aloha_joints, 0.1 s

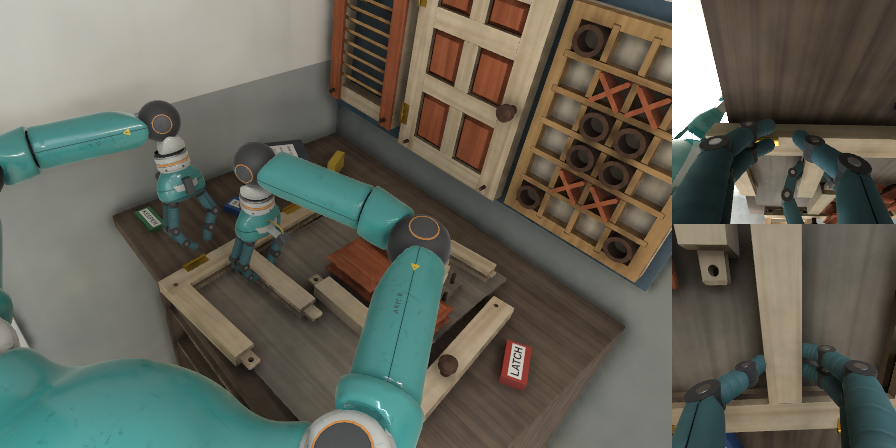R joints 123 37 -73 88 99 -95 -72, 497 23 37, 0 -1 -100, -87 50 0, 32, tips 0 -26 144, 12 24 146, -12 24 146. L joints 118 70 -76 92 -59 87 17, 511 157 62, -18 -28 -94, 84 -54 0, 18, tips 0 18 146, 12 -17 147, -12 -17 147. Torso joints 371. Base. Camera -155 -243 742, 75 14 -65, 24 -97 6
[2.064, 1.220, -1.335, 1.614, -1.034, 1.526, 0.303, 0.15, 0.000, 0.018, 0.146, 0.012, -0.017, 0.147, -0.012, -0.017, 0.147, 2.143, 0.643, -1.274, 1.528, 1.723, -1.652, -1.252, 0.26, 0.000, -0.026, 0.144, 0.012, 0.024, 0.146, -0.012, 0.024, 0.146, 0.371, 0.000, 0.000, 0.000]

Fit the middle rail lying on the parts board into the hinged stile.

[2.065, 1.218, -1.335, 1.611, -1.035, 1.528, 0.301, 0.15, 0.000, 0.018, 0.145, 0.012, -0.018, 0.147, -0.012, -0.018, 0.147, 2.143, 0.644, -1.274, 1.529, 1.722, -1.652, -1.251, 0.14, 0.000, -0.009, 0.139, 0.012, 0.010, 0.142, -0.012, 0.011, 0.142, 0.371, 0.000, 0.000, 0.000]
